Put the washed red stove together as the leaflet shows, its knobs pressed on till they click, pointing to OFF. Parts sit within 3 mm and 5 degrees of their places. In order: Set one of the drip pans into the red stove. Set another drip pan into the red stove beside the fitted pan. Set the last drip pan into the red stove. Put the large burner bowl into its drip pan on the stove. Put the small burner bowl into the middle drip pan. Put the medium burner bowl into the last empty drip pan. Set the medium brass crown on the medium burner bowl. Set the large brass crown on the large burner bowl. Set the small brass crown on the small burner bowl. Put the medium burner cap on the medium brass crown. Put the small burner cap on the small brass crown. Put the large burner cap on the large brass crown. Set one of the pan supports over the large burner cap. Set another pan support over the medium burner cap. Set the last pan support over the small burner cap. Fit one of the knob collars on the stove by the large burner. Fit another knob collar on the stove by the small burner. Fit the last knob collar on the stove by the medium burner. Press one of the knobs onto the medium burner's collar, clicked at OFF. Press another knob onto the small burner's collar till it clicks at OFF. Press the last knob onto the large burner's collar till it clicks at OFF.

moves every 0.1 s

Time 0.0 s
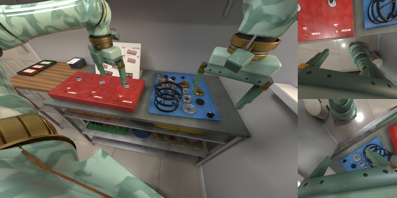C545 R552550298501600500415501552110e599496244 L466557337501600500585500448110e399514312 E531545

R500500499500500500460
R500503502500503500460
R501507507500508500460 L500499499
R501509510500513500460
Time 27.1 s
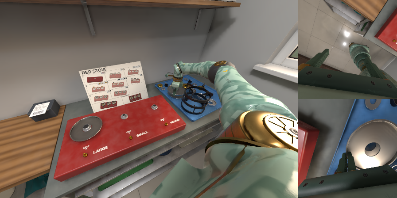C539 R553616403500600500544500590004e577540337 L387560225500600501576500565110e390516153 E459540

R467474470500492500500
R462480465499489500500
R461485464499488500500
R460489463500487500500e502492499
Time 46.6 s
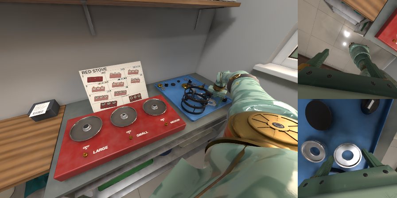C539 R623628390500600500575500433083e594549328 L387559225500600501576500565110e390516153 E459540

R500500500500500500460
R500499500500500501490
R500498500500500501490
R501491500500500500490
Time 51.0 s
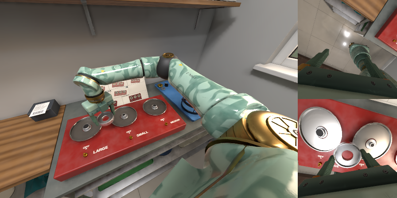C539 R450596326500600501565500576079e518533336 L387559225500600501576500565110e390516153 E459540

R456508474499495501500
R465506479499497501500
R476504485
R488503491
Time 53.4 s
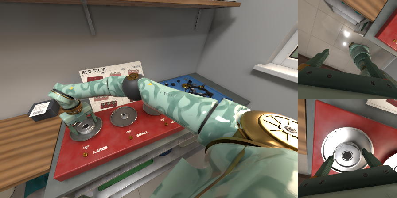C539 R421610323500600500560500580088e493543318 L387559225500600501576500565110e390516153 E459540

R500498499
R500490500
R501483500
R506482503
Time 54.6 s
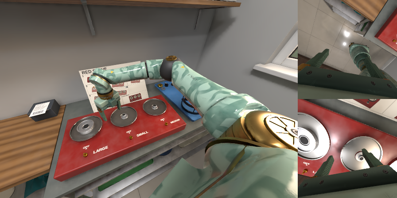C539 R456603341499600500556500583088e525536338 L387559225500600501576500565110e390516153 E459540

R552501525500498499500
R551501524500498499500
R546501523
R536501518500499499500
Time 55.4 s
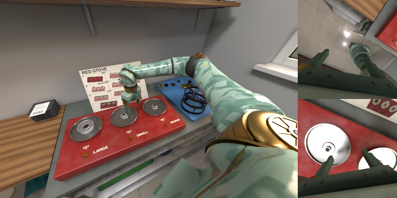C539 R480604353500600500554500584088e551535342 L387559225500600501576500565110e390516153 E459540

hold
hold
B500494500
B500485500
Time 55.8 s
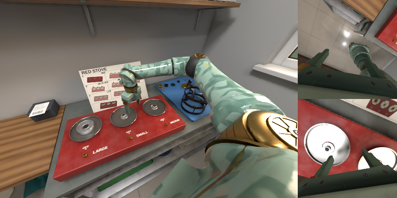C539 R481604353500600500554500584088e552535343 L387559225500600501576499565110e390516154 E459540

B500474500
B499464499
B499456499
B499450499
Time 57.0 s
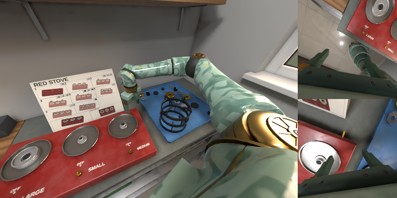C540 R480604353500600500554500584088e550535341 L387559225500600501576500565110e388516152 E459540

B500490500
hold
hold
hold
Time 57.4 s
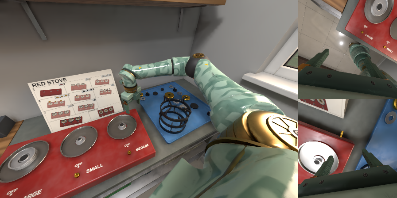C539 R480604353500600500554500584088e552535343 L387559225500600501576500565110e390516153 E459540

hold
hold
hold
hold
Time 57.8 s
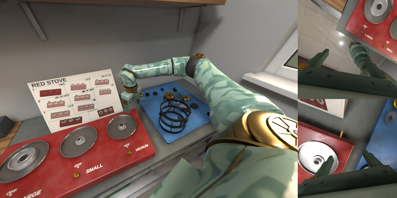C539 R480604353500600500554500584088e551535342 L387559225500600501576500565110e390516153 E459540

R507501506
R516503515
R527505525500499500500
R534506531
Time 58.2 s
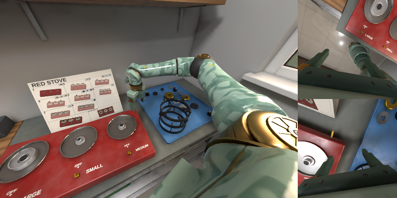C539 R488605360500600500553500585088e556536342 L387559225500600501576500565110e390516153 E459540

R539507534500498500500
R542507535500498500500
R543507534500498500500
R544507533501498500500
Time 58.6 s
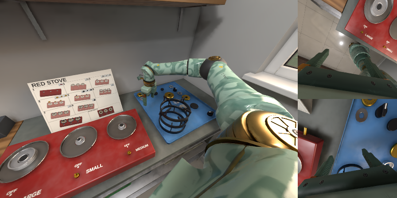C539 R506608375500600500551501586088e567537340 L387559225500600501576500565110e390516153 E459540

R546507532501498500500
R547507530500498500500
R547507527500498499500
R548507524501498499500
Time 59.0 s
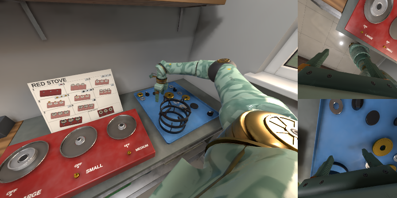C539 R526612387500600500548500588088e575539338 L387559225500600501576500565110e390516153 E459540

R552508520501498500500
R552507516500498500500
R551506510500498500500
R547506503500498500500
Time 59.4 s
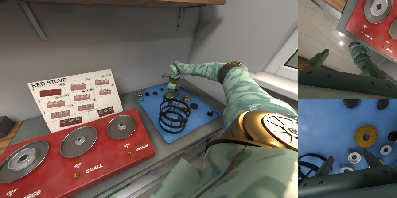C540 R548615393499600500545501589088e584540334 L387559225500600501576500565110e390516153 E459540

R537505499
R525503497
R512501498
hold
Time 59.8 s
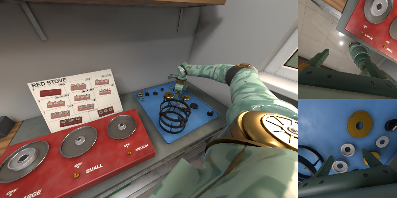C539 R557616392499600500544501590088e590541331 L387559225500600501576500565110e390516153 E459540

hold
R500507500500500499472
R500515500
R500520500
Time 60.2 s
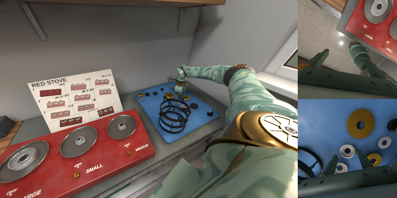C539 R557621393500600500544500590060e589542332 L387559225500600501576500565110e390516153 E459540

R500521500
R500517500501500500500
R500512500
R500506500
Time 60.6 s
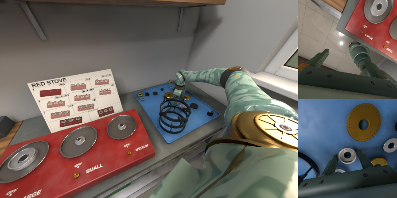C539 R557627393500600500544500590060e587544332 L387559225500600501576500565110e390516153 E459540

hold
hold
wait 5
R501499500500500500460
R501499500500500500460
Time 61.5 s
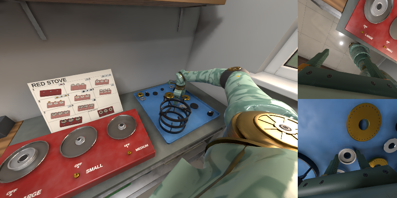C539 R557627393500600500544500590051e587544333 L387559225500600501576500565110e390516153 E459540

R500499500500500500490
R500499499500500500490
R500495499500500500490
R500487500
R496475499
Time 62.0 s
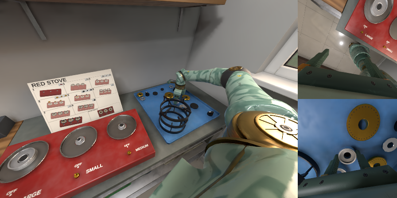C540 R557625393500600500544500590051e588544332 L387559225500600501576500565110e390516153 E459540

R490463498e505486498
R480459495e502485499
R468462490e496488503
R458467486499500500500e491490505
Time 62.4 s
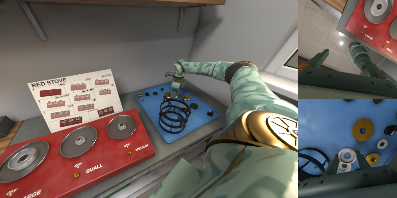C539 R551611391500600501545499590051e588538332 L387559225500600501576500565110e390516153 E459540

R454472483e488490506
R452479479
R452488476
R451495473
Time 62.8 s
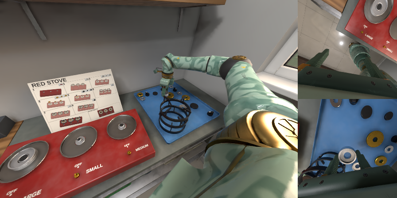C539 R529600382501600500545499590051e582535335 L387559225500600501576500565110e390516153 E459540

R452498472
R452499470
R453499469
R454499468
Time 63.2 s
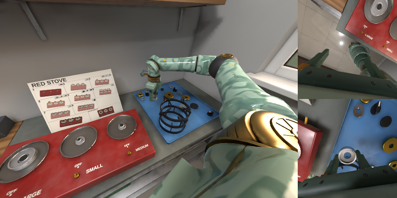C539 R508600370501600500545499590051e573535339 L387559225500600501576500565110e390516153 E459540

R454500466
R455500465
R457499465e467497505
R457499465
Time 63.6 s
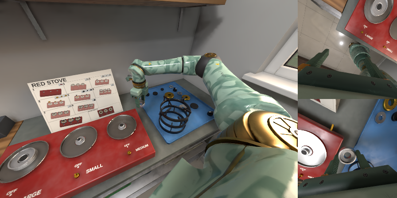C540 R489600356501600500545499590051e559534341 L387559225500600501576500565110e390516153 E459540

R457499464
R457499463
R458499462
R459499463
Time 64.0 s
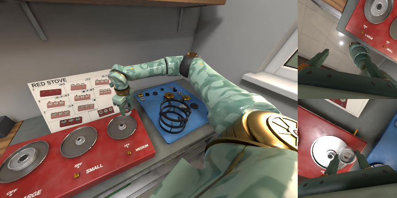C539 R473600342501600500545499590051e542534342 L387559225500600501576500565110e390516153 E459540

R459499462
R459499462
R459499462
R460499462
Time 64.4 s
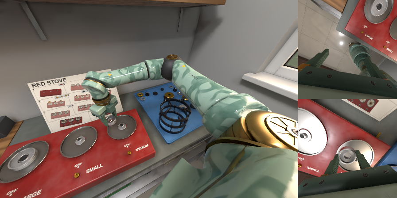C539 R453600324501600500544499590051e523535338 L387559225500600501576500565110e390516153 E459540

R461499461
R462499461
R463499463
R469499469
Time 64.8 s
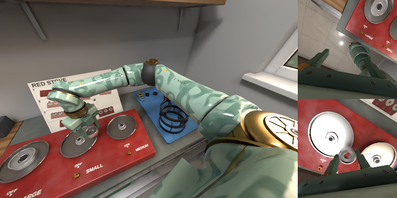C539 R436600308501600500544499590051e505536328 L387559225500600501576500565110e390516153 E459540

R478499477
R488499487
R496499495
hold
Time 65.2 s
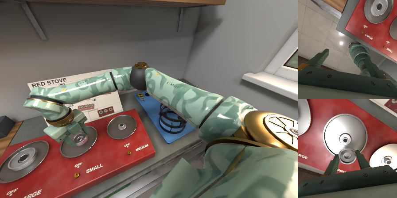C539 R430600301500600500544500590051e498537323 L387559225500600501576500565110e390516153 E459540

hold
hold
R494500503
R487500507
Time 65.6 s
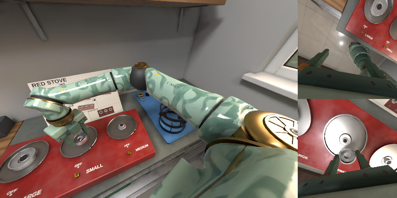C539 R429600302500600500544500590051e498537323 L387559225500600501576500565110e390516153 E459540

R482504509
R481508510
R487513507
R495516503
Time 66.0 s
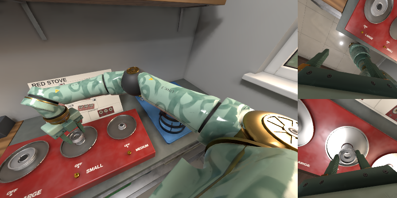C539 R422603305501600500544500590051e493539318 L387559225500600501576500565110e390516153 E459540

R499515501
R500511500
R501509499
R501508499
